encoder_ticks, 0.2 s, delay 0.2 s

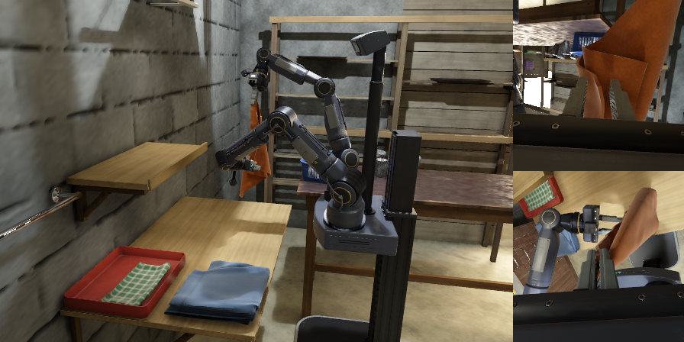R joints -31 22 -32 46 16 106 -155, 482 -169 571, 13 41 -90, -28 -86 -43, 3. L joints -22 53 -13 78 59 83 -125, 459 -104 290, -41 -84 -35, 90 -44 0, 28. Torso joints 553. Base. Camera 164 1638 770, 16 -95 -27, -99 -17 2
1691,2298,1689,2573,2228,3259,280,3,1795,2655,1899,2936,2722,2989,626,28,553,0,0,2048

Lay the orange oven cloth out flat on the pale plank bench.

1691,2298,1689,2572,2228,3260,279,5,1795,2651,1900,2947,2723,2984,618,10,553,0,0,2048
